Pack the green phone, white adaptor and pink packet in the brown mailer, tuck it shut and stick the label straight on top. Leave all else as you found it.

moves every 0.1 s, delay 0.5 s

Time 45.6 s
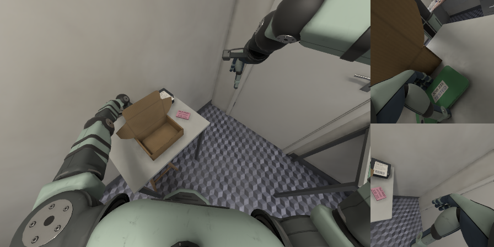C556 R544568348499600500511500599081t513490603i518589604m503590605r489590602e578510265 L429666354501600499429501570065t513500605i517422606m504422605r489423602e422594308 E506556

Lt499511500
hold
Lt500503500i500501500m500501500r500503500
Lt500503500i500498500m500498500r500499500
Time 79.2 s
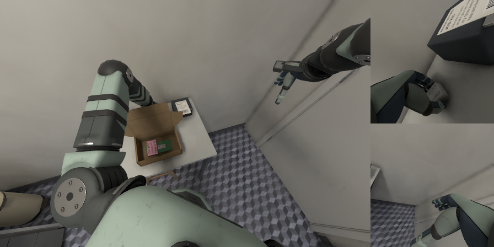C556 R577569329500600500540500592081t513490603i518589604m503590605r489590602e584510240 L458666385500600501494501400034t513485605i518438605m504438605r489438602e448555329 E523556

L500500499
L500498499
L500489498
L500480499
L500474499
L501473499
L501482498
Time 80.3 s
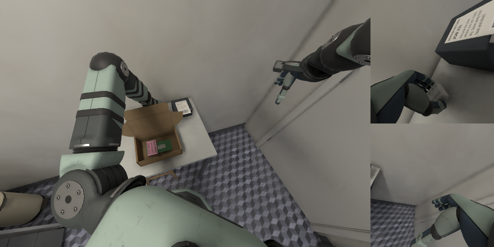C556 R577569329500600500540500592081t513490603i518589604m503590605r489590602e584510240 L458657385500600501494501400033t513485605i518439606m503439605r489439602e447549327 E523556

hold
L501498499
hold
L501498499
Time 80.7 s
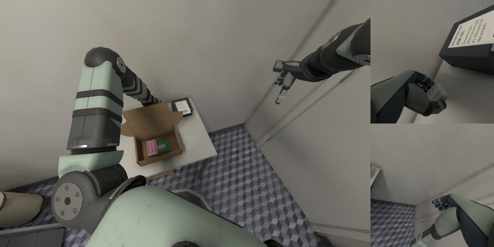C556 R577569329500600500540500592081t513490603i518589604m503590605r489590602e584510240 L458655385500600501494501400033t513485605i518439606m503439605r489439602e447545326 E523556

hold
hold
hold
L512489502500499500500
L524477505500498500500
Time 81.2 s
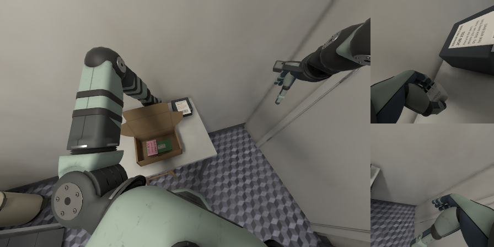C556 R577569329500600500540500592081t513490603i518589604m503590605r489590602e584510240 L458654385500600501494501400033t513485605i518440606m503439605r489439602e447545326 E523556

L535468508500498500500
L539464509500497500500
L542461510500496500500
L542462509500497500500
L543462505500497500500
L542464498500496500500
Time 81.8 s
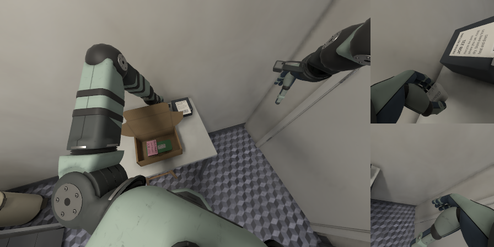C556 R577569329500600500540500592081t513490603i518589604m503590605r489590602e584510239 L462651386500600501495501400033t513485605i518440606m503439605r489439602e450542325 E523556

L541469485500496500500
L538474473501496500500
L532482460501496500500e518483481
L525490451500496500500
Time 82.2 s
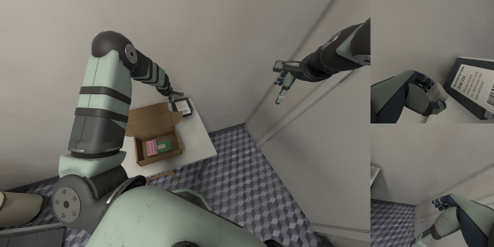C556 R577569329500600500540500592081t513490603i518589604m503590605r489590602e584510240 L478636390500600501500501400033t513485605i518440606m503439605r489439602e460535321 E523556

L520495447500496500500
L517498447500497500500
L516499446499497500500
L516499446499497501500
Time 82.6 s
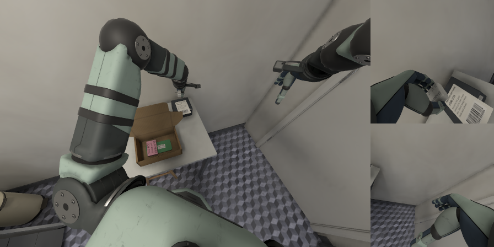C556 R577569329500600500540500592081t513490603i518589604m503590605r489590602e584510239 L498621385500600501506501400033t513485605i518440606m503439605r489439602e471527313 E523556

L512501445500496501500
L506505446500496500500
L492512450500496500500
L476518458500495500500t498482496r501502500
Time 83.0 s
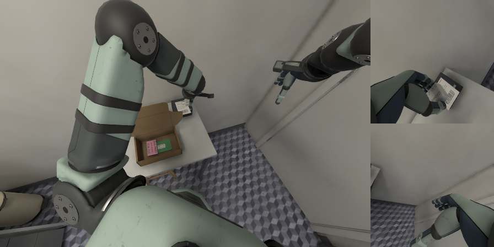C556 R577569329500600500540500592081t513490603i518589604m503590605r489590602e584510240 L508619363501600501512501401033t513485605i518440606m503439605r489439602e477520304 E523556

L463523472499496500500
L454527483499496499500
L451527491499496499500
L451527494499497500500t501482496i499510497
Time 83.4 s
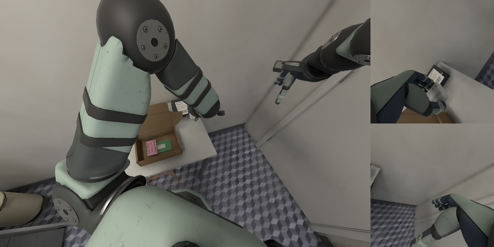C556 R577569329499600500540500592081t513490603i518589604m503590605r489590602e583510240 L512619343500600501516501401033t513485605i518440606m503439605r489439602e484516294 E523556

L452530496500497501500
L457533496500497501500
L471539499500498500500
L484542501
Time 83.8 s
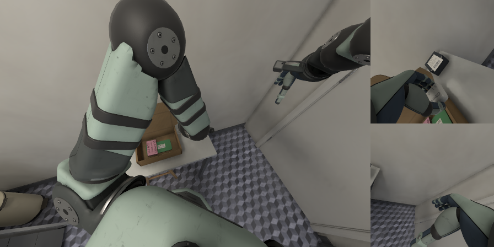C556 R577569329499600500540500592081t513490603i518589604m503590605r489590602e583510240 L498630328500600501523501403033t511485605i518440606m503439605r490438602e487518294 E523556

L493536502
L498526501e503533512
L500520500t502481496r500503499e497525512
L500517499e492521513
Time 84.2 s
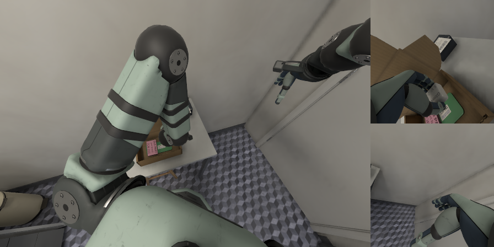C556 R577569329500600500540500592081t513490603i518589604m503590605r489590602e584510240 L479643326500600500528500404033t511485604i517440605m503439605r490438602e489530306 E523556

L499510499e492515509
L499503499
hold
hold
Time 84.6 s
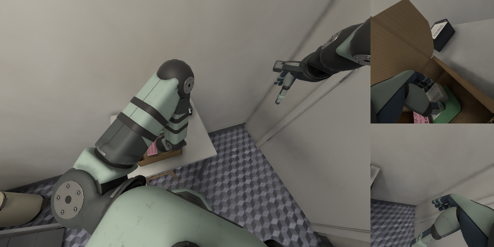C556 R577569329500600500540500592081t513490603i518589604m503590605r489590602e584510240 L475657327500600500529500404033t511485604i517440605m503439605r490438602e493547313 E523556

Lt501486497i500507498m501504499r500501500
Lt500495500i500502500m500501500
Lt500501500i500499500m500499500r500499500
hold
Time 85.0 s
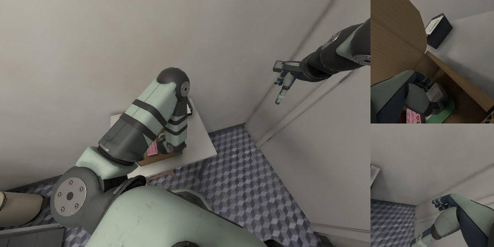C556 R577569329500600500540500592081t513490603i518589604m503590605r489590602e584510240 L475663327500600500529500404033t512485605i517440605m503439605r490439602e491554317 E523556

Li500499500m500499500r500499500
Lt500501500i500499500m500499500r500499500
Lt500503500i500497500m500497500r500497500
Lt500506500i500494500m500493500r500493500
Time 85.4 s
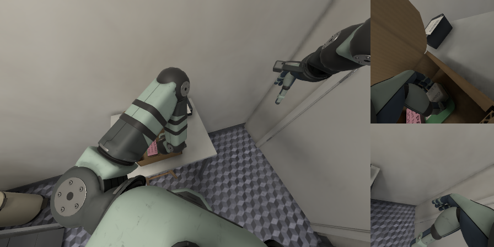C556 R577569329500600500540500592081t513490603i518589604m503590605r489590602e584510240 L475663327500600500529500404034t512486605i517439605m504439605r490439602e490554317 E523556

Lt500504500i500493500m500493500r500493500
hold
hold
Lt501500500
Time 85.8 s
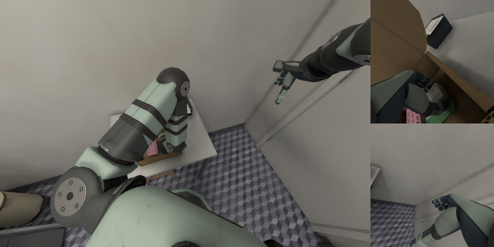C556 R577569329500600500540500592081t513490603i518589604m503590605r489590602e584510240 L475663327500600500529500404037t512487605i517438605m503437606r490437602e491553317 E523556

hold
hold
L499498499
L499490499
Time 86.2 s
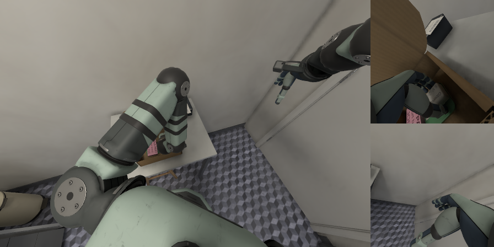C556 R577569329500600500540500592081t513490603i518589604m503590605r489590602e584510240 L475663327500600500529500404049t512492605i517431605m503430606r490430602e491553317 E523556

L500480498
L500470497
L502462496
L509455496
L517451497e481446474
L525451499e479448469
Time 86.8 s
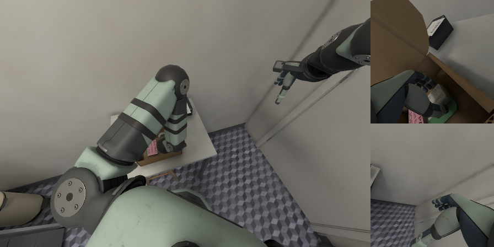C556 R577569329500600500540500592081t513490603i518589604m503590605r489590602e584510240 L475661327500600500529500404049t513492605i517430605m503430606r490430602e490552317 E523556

L531453500e480455467
L533454501e480463467
L533454503
L530453507
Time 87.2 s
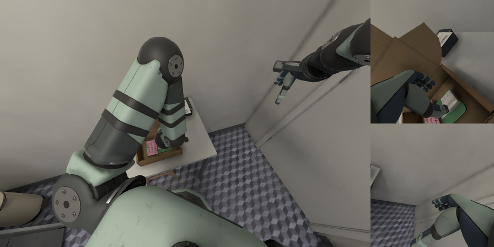C556 R577569329500600500540500592081t513490603i518589604m503590605r489590602e584510240 L476646326500600500529500404049t513492605i517430605m503430606r490430602e487534311 E523556

L525453512
L518453519500499500500
L511452525
L502456531
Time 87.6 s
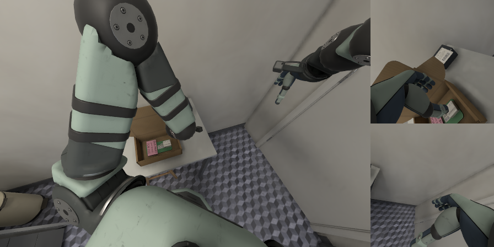C556 R577569329500600500540500592081t513490603i518589604m503590605r489590602e584510240 L489625326500600500529500404049t513492605i517430605m503430606r490430602e478514297 E523556

L496460534
L493468530
L494475524
L497485513
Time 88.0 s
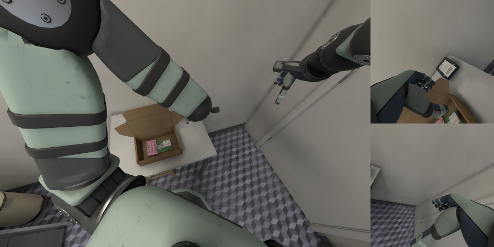C556 R577569329499600500540500592081t513490603i518589604m503590605r489590602e584511240 L501602333500600500529500404049t513492605i517430605m503430606r490430602e469505286 E523556

hold
hold
hold
L499500499
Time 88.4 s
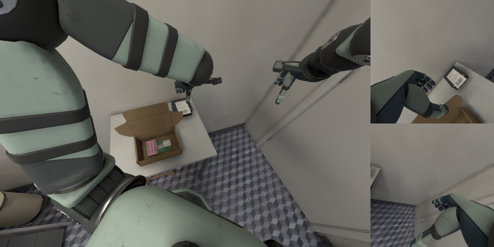C556 R577569329500600500540500592081t513490603i518589604m503590605r489590602e584510240 L500586346500600500529500404049t513492605i517430605m503430606r490430602e463503284 E523556

hold
L498501499
L498501499
hold
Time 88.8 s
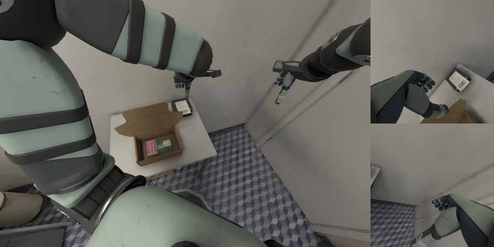C556 R577569329500600500540500592081t513490603i518589604m503590605r489590602e584510240 L500584348500600500529500404049t513492605i517430605m503430606r490430602e462502284 E523556

L499500499
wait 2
B500500502
B498499510
B495498522
B493497534
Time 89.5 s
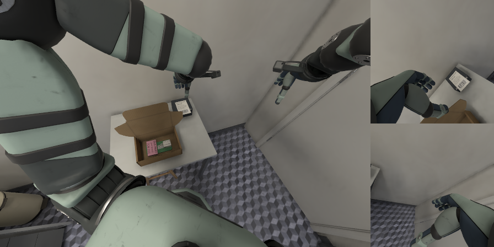C556 R577569329500600500540500592081t513490603i518589604m503590605r489590602e584510240 L499584348500600500529500404049t513492605i517430605m503430606r490430602e462503284 E523556

L498499498500500499500 B491496545
B488495554
B486495562
B485494570
B485493575
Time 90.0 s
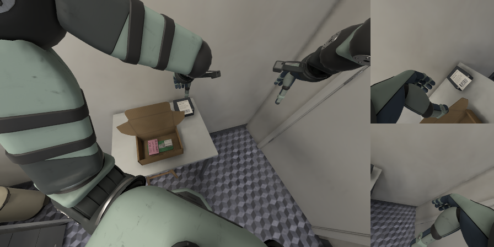C556 R577569329499600500540500592081t513490603i518589604m503590605r489590602e583510240 L499584348500600500529500404049t513492605i517430605m503430606r490430602e461502283 E523556

B485493577
B484493579
L500499499 B484493577
B485493573
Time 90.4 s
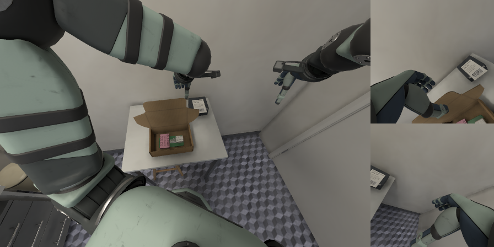C556 R577569329499600500540500592081t513490603i518589604m503590605r489590602e584510240 L499584348500600500529500404049t513492605i517430605m503430606r490430602e461502284 E523556

B486494568
B487495561
B489495553
B491496542
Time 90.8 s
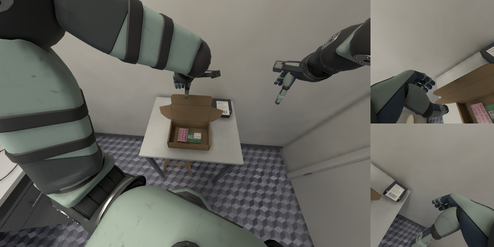C556 R577569329500600500540500592081t513490603i518589604m503590605r489590602e584510240 L499584348500600500529500404049t513492605i517430605m503430606r490430602e461503284 E523556

B493497531
B496499519
B499500508
hold
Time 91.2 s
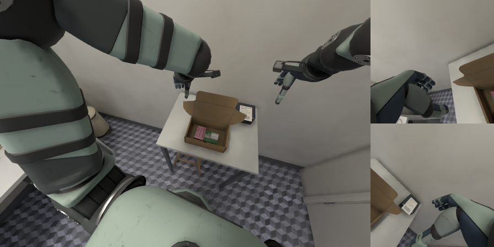C556 R577569329500600500540500592081t513490603i518589604m503590605r489590602e584510240 L499584349500600500529500404049t513492605i517430605m503430606r490430602e461503284 E523556

hold
hold
hold
hold
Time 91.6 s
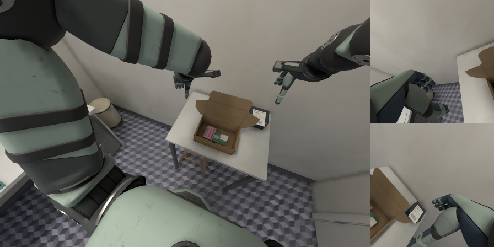C556 R577569329500600500540500592081t513490603i518589604m503590605r489590602e584511241 L499584349500600500529500404049t513492605i517430605m503430606r490430602e461503284 E523556

hold
hold
hold
E490500
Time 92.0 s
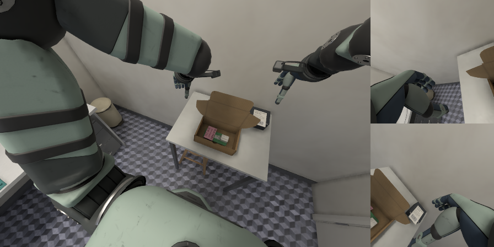C556 R577569329499600500540500592081t513490603i518589604m503590605r489590602e584510240 L499584348500600500529500404049t513492605i517430605m503430606r490430602e461503284 E523556

E466500
E437500
E418500
E421500
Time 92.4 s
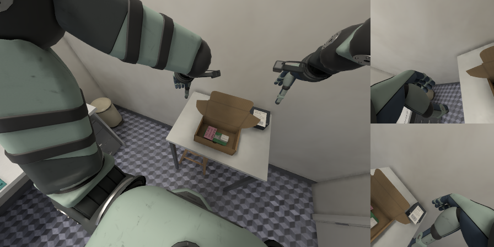C556 R577569329500600500540500592081t513490603i518589604m503590605r489590602e584510240 L499584349500600500529500404049t513492605i517430605m503430606r490430602e461503284 E523556

E445500
hold
hold
hold
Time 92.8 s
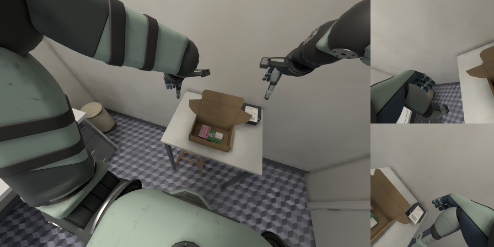C556 R565569338499600500529500596081t513490603i518589604m503590605r489590602e582510250 L486584348500600500540500408049t513492605i517430605m503430606r490430602e456503279 E516556

hold
hold
hold
R502505501502496504500t500501500i500499500m500499500r500499500 L500502502503506497500t500501500i500498500m500498500r500498500
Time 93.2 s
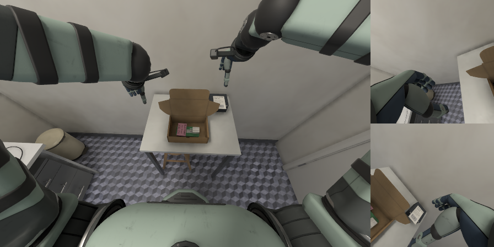C556 R534569352499600500502500600081t513490603i518589604m503590605r489590602e574510272 L455584340500600500563500422049t513492605i517430605m503430606r490430602e444503266 E501556

R504511503505492509500t500504501i500496501m500495500r500495500 L501505505507511494500t500505500i500495500m500495500r500494500
R505515503507490511500t500504501i500495501 L501507507509513492500t500508500i500492500m500492500r500491500
R505516504507489512500t500507501i500493501m500495500r500495500 L502507508509514492500t500508500i500493500m500493500
R506516505507489513500t500506500m500495500r500495500 L502508508509515492500r500496500
R506517505507489514500t500503500i500498500m500499500 L501508508509515492500
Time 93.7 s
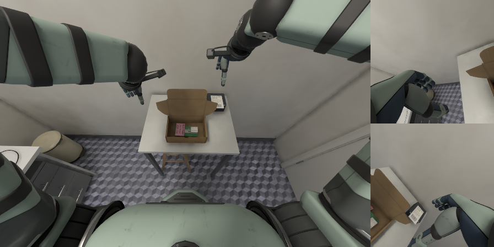C556 R533569352499600501500499600081t513490603i518589604m503590605r489590602e574510273 L454584340501600501563500422050t513492605i517430605m503430606r490430602e444503265 E500556

R505517505508488514500t500505501i500498500m500498500r500497500 L500508508510515491500
R504517505508488514500t500501500i500500499r500499500 L501508508510515491500
R504517505507488513500t500504500i500499500m500499500 L501508508509515491500
R505517505507489513500t500510500i500496501m500497500 L501508508509515491500
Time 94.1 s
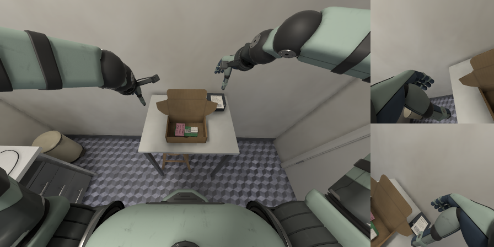C556 R534575355482598509486489598074t513496605i518582606m503584605r490584602e588518273 L455587344513598512547504412066t513500605i517422605m503422606r490421602e432504265 E500556

R505517505507489514500t500498500i500500501m500498500 L501509509509515492500
R506518506507488514500i500501500m500499500 L501509509509515492500
R506518506508488513500i500502499 L501508509509515491500
R505517506508489513500 L501508509510515491500
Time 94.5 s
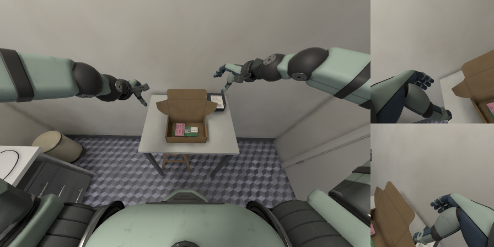C556 R536583358461591515474474593068t513500605i518580605m503581605r490580602e603532272 L456591348529593521527513404068t513501605i517421605m503421606r490420602e417509266 E500556

R505517506507489514500 L501508509510515491500
R505517506507489514500 L501507509510515491500
R505517506508489514500 L501507509509515491500
R505517507508488514500 L502508510509515491500
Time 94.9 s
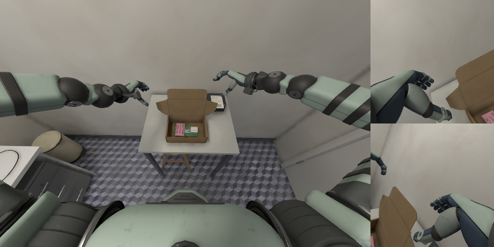C556 R538590360441580515465458584066t513500605i518579606m503580605r490580602e611547273 L457594353545586524507523403068t513501605i517421605m503421606r490420602e401521269 E500556

R505517507507488513500 L502508510510515491500
R504517506507489512500 L501508510510515491500
R503515505507490512500 L501508510510515491500
R503514504505492511500 L502508510510515491500
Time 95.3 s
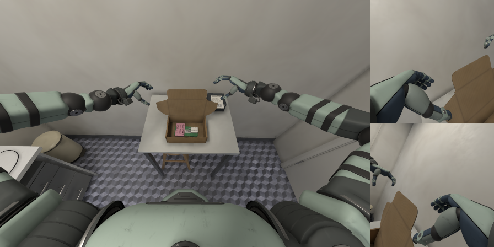C556 R540598363425565512462442572068t513499605i518580605m503580605r490580602e612559277 L458597357561576524490537408068t513501605i517421605m503421606r490420602e390536272 E500556

R502509502503496506500 L502507510509515492500
R501503499 L502507510509515492500
L503506509509515491500
L504506509509514491500
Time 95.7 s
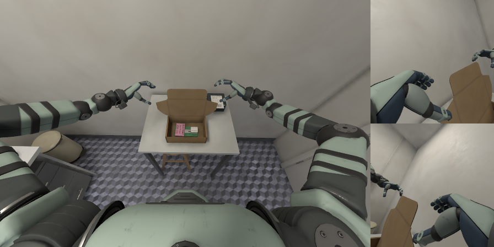C556 R542605366413549505462428558068t513499605i518580605m503580605r490580602e606575286 L459600362575564518476552418068t513501605i517421605m503421606r490420602e389548279 E500556

L503506508508512492500
L504504507507511494500
L501505505505508495500
L498504501
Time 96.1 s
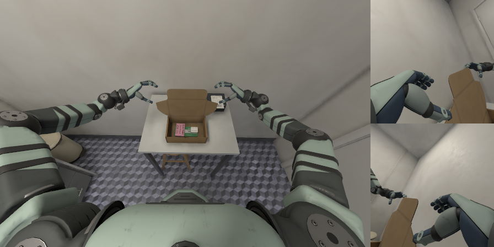C556 R543608367409542502465423553068t513499605i518580605m503580605r490580602e599588290 L460604366585553508465566433068t513501605i517421605m503421606r490420602e394563288 E500556

L498501498
hold
hold
hold
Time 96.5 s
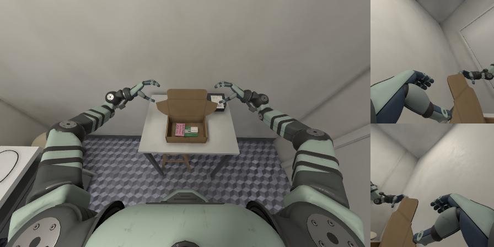C556 R543608367409542502465423553068t513499605i518580605m503580605r490580602e599588289 L462606369590543497462576448068t513501605i517421605m503421606r490420602e405585296 E500556

hold
R499499498 L503497498
R499498497
hold
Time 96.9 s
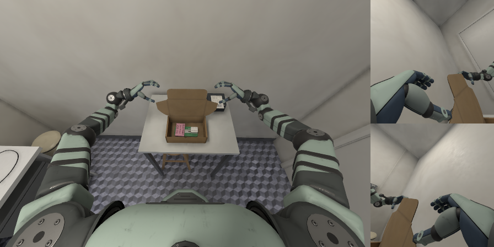C556 R543608367409542502465423553068t513499605i518580605m503580605r490580602e599588290 L461607370591542496462577449068t513501605i517421605m503421606r490420602e410592297 E500556

hold
hold
R489500497501499500500 L512498494502500500500
R477501496503499500500 L524498491503500500500
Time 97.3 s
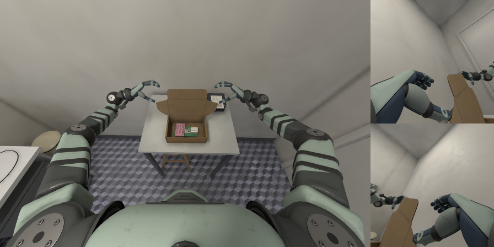C556 R543608367409542502465423553068t513499605i518580605m503580605r490580602e599588289 L462607370591542496462577449068t513501605i517421605m503421606r490420602e409592297 E500556

R468503497504499501500 L531501492504501500500
R466504498504500501500 L533504495504501500500
R468505499504500500500 L531505497503501500500
R474503499504499500500 L526503497504501499500
R482502498509497501500 L519501497509503499500
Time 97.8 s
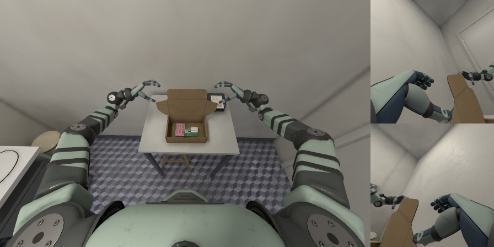C556 R541608367409542502465423553068t513499605i518580605m503580605r490580602e599588290 L464606369591542497462578449068t513501605i517421605m503421606r490420602e409590298 E500556

R489501498514496501500 L512500498514505498500
R493502498516495501500 L508501497517505498500e527533500
R495501497517496501500 L505502495517503498500e522526498
R497501494517498500500 L502500493517502499500
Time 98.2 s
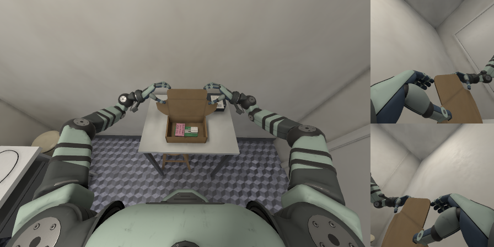C556 R528610367409541503465419548068t513499605i518580605m503580605r490580602e595588293 L477608368591542498462580454068t513501605i517421605m503421606r490420602e412587300 E500556

R498501491518499500500 L501501491518501500500
R499501490518501500500 L500501490518499500500e502506498
R499502491518502500500t498500499 L499501490517497499500t498499499i501500500e494502497
R499503492518503499500t497500499i501498501 L499502491517497500500t496500499e492500497
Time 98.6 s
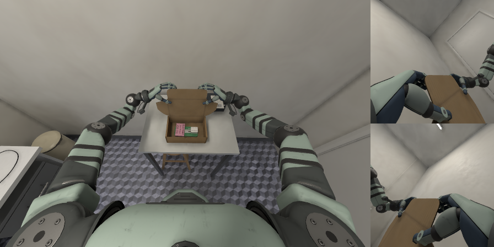C556 R522611367408540505464412531068t513499605i518580605m503580605r490580602e587594296 L483609367592540500462588472068t513501605i517421605m503421606r490420602e422596302 E500556

R499505492518504499500t495500499 L500503492518496500500e492500497
R499505492517505500500i501497501e506502497 L500504492518495499500t495501500e492501497
R498507492517506500500t494498500e508503495 L501505492517495499500t495502500e492501497
R498507493517506500500i501496501e507503495 L501506492516494500500t495503500i500501501e492499497
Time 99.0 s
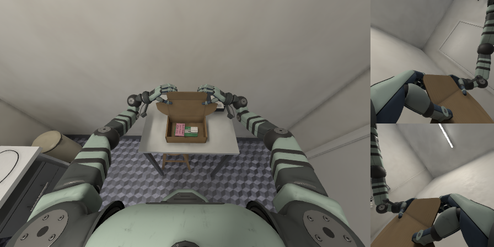C556 R521611365408538513463407510069t515499605i517581605m503580605r490580602e582599297 L483610366592538508462592493068t515501605i517420605m503421606r490420602e425601301 E500556

R497508493517507500500t495497500e505503495 L501507492516493500500t495503499e492498497
R497509493516508500500 L501508493516492500500e492500497
R497510493516509499500t495496499i501498500 L502508493516492500500t496503499e491501496
R497510494516509499500t496496499e503505496 L502509494516491500500e494503496
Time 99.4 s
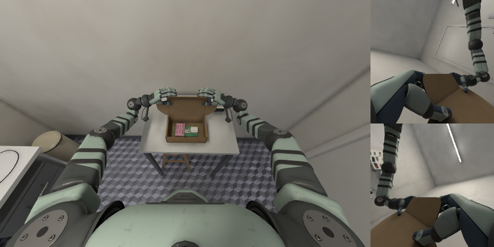C556 R521612363410534527462408488067t515501604i517582605m503580605r490580602e584599296 L483611364592534522463592514066t515499604i518420605m503421606r490420602e421601300 E500556

R497511495516509500500i501499500e503509494 L502510494516491500500t498503500i500501500e496506495
R497514495515510500500t498496499i501500500e501511494 L502512494515490500500t499503500e497509495
R497516496513511499500t499496499e498511495 L503514496513489500500t500502500e498511494
R496519498509512499500t500496499 L503518497509489500500t501502499e499512493
